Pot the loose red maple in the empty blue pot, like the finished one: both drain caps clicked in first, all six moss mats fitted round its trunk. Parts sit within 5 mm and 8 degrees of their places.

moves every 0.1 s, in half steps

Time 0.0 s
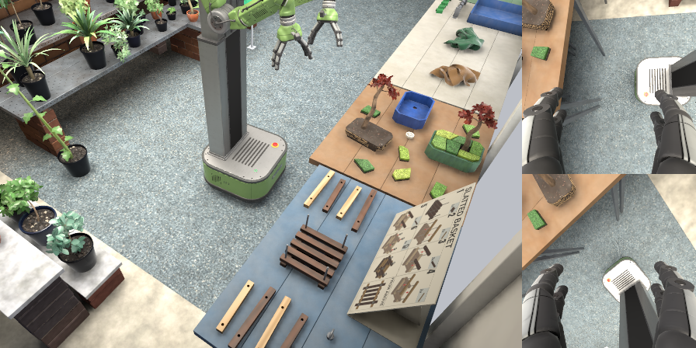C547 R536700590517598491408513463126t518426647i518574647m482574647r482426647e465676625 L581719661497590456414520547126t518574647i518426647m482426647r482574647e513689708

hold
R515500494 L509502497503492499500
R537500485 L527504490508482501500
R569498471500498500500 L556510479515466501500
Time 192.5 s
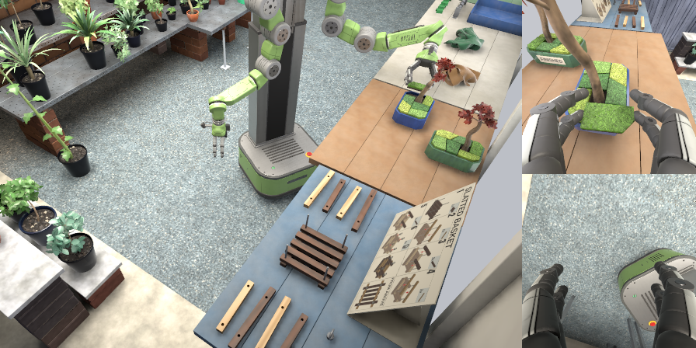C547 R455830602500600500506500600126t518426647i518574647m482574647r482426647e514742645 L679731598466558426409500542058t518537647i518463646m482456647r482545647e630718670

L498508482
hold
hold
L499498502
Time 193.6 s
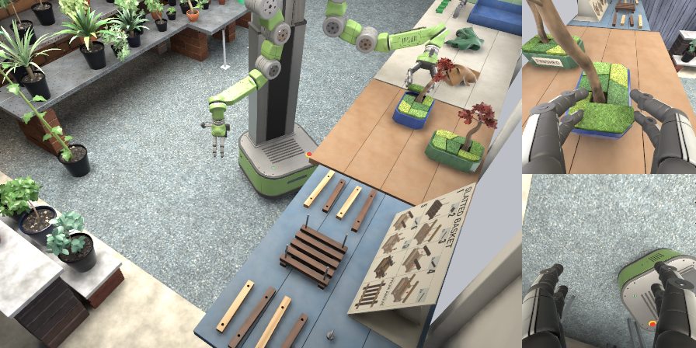C547 R455830602500600500506500600126t518426647i518574647m482574647r482426647e514742645 L679732596465558427410500544058t518537647i518463646m482456647r482545647e632718668

hold
hold
hold
L497504497503502499500
L496510492
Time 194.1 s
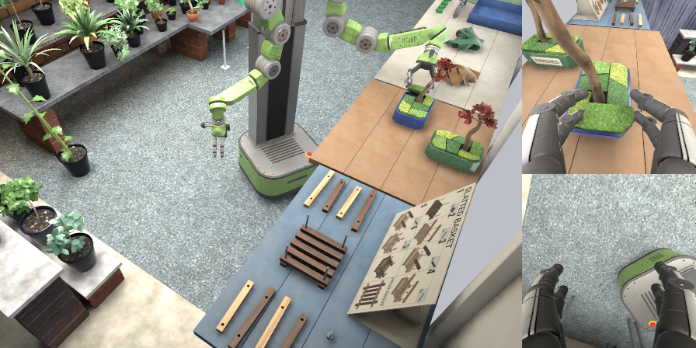C547 R455830602500600500506500600126t518426647i518574647m482574647r482426647e514742645 L679733596464559428410500544058t518537647i518463646m482456647r482545647e632718668

L497514491503502499500
L498516493
L499514497
L497512501t500505500i500495501m500541490r500459490e500512500
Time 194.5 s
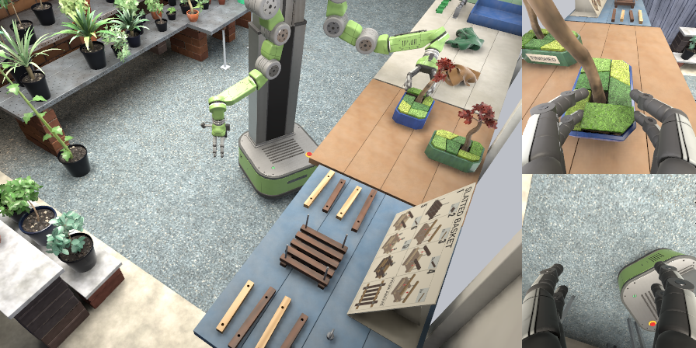C547 R455830602500600500506500600126t518426647i518574647m482574647r482426647e514742645 L679736595464560428411500545058t518537647i518463646m482456647r482545647e632719667

Lt500511499i500489500m500536492r500464492e500510500
Lt500514500i500486500m500531495r500468495
Lm500530495r500470495
Lm500529496r500471496
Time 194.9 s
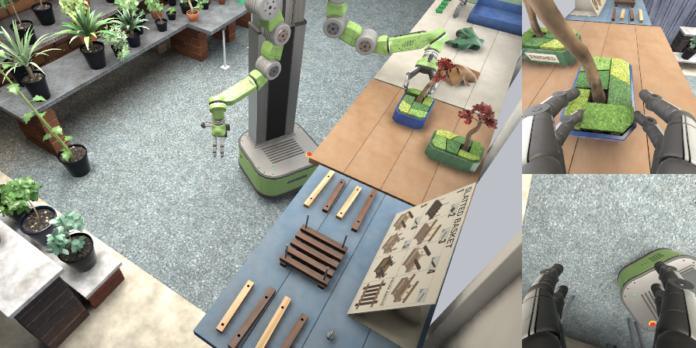C547 R455830602500600500506500600126t518426647i518574647m482574647r482426647e514743645 L678737595464560428411500545086t518551647i518449647m482455647r482545647e632720667

Lm500527496r500472496
Lm500526497r500474497
Lm500524497r500475497
Lm500523497r500476497
Lm500522498r500477498
Lm500520498r500479498
Lm500519498r500480498
Lm500518499r500481499
Lm500516499r500483499
Lm500515499r500484499
Lm500514499r500485499
Lm500512499r500486499
Lm500511500r500488499
Lm500510500r500489499
Lm500509500r500490500
Lm500508500r500492500
Lm500507500r500493500
Lm500505500r500494500
Lm500504500r500496500
Lm500503500r500497500
Lm500502500r500498500
Lm500501500r500499500
Lm500500499r500500499
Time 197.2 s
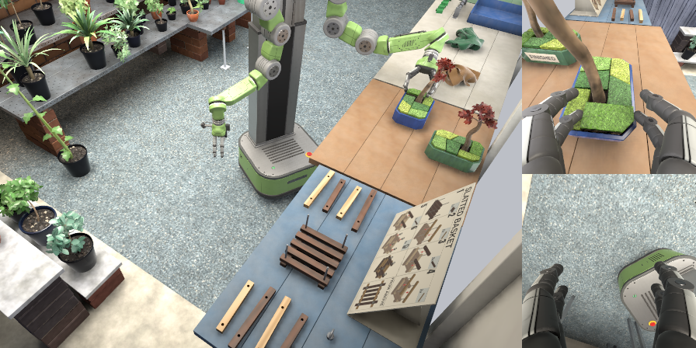C547 R455830602500600500506500600126t518426647i518574647m482574647r482426647e514743645 L678737595464560428411500545088t518552647i518448647m482453647r482547647e632720667

Lm500499500r500501500
Lm500499500r500502500
Lm500498500r500503500
Lm500497500r500504500
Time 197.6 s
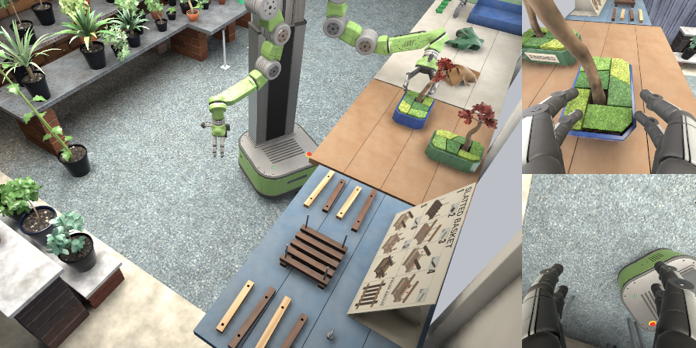C547 R455830602500600500506500600126t518426647i518574647m482574647r482426647e514743645 L678737595464560428411500545088t518552647i518448647m482452647r482548647e632720667

Lm500496500
Lr500503500
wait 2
L501484504
L502468507t500503500i500497500m500497500r500502500
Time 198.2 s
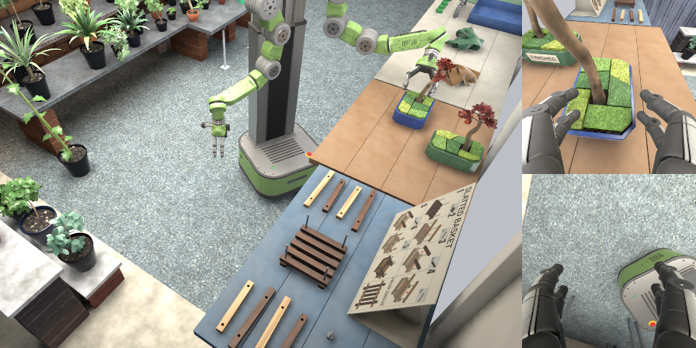C547 R455830602500600500506500600126t518426647i518574647m482574647r482426647e514743645 L679735595464560428411500545088t518552647i518448647m482448647r482552647e632719667

L508454520500496500500t500508500i500492500m500492500r500508500
L516450535500488500500t500512500i500487500m500487500r500513500
L521450551500474500500t500513500i500484500m500484500r500517500
L524454561500466500500t500513500i500485500m500486500r500514500
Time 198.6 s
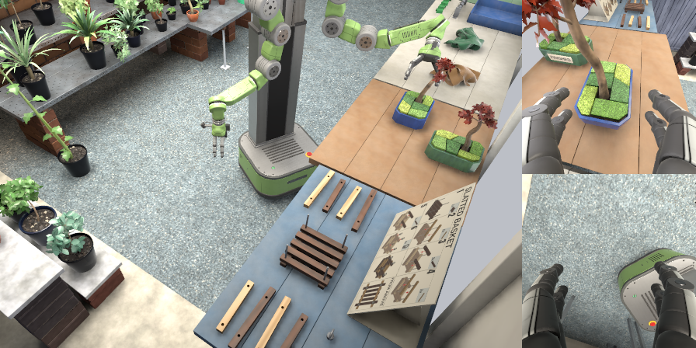C547 R455830602500600500506500600126t518426647i518574647m482574647r482426647e514743645 L683725603474560424406500533119t518567647i518432647m482432647r482569647e631716670

L519466551500470500500i500491500
L513478532500480500500t500505500
L506490515500490500500m500499500r500501500
hold
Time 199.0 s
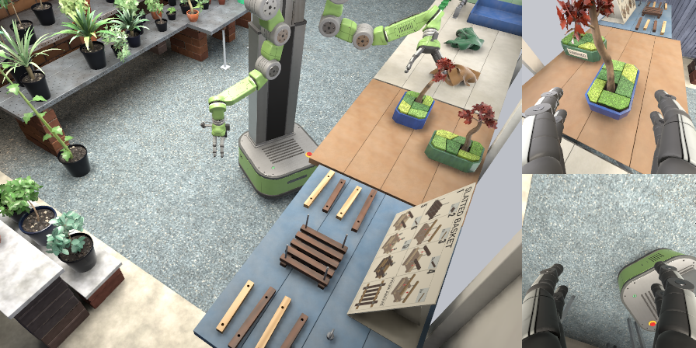C547 R455830602500600500506500600126t518426647i518574647m482574647r482426647e514743645 L686721609484560422402500520126t518574647i518426647m482426647r482574647e628717674

hold
hold
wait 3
L498500499
hold
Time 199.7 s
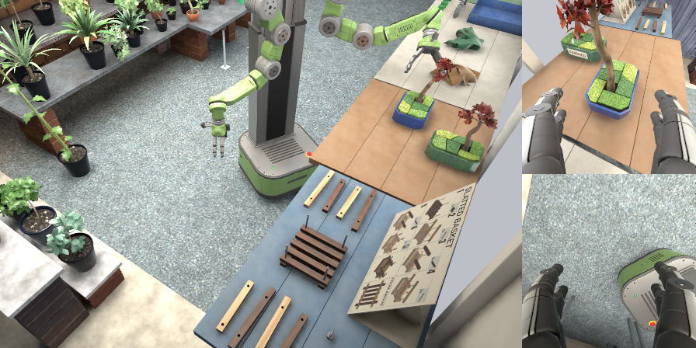C547 R455830602500600500506500600126t518426647i518574647m482574647r482426647e514743645 L686722609484560422402500520126t518574647i518426647m482426647r482574647e628717674

hold
hold
hold
hold
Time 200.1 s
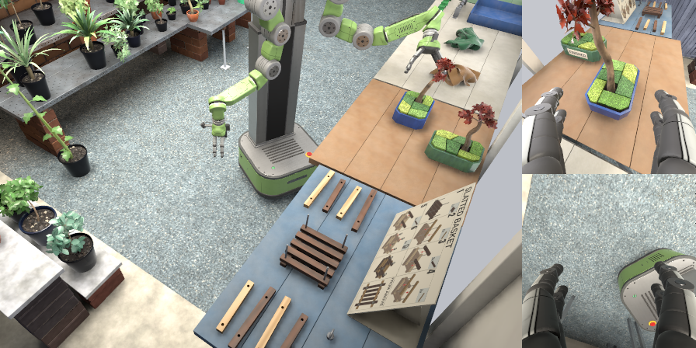C547 R455830602500600500506500600126t518426647i518574647m482574647r482426647e514743645 L686722609484560422402500521126t518574647i518426647m482426647r482574647e628717674

hold
hold
hold
hold
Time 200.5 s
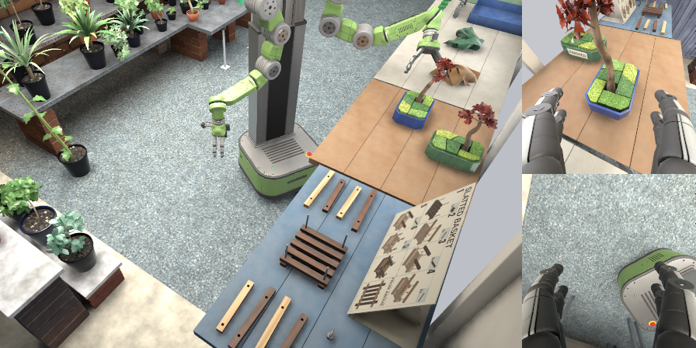C547 R455830602500600500506500600126t518426647i518574647m482574647r482426647e514743645 L686722609484560422402500521126t518574647i518426647m482426647r482574647e628717674

done
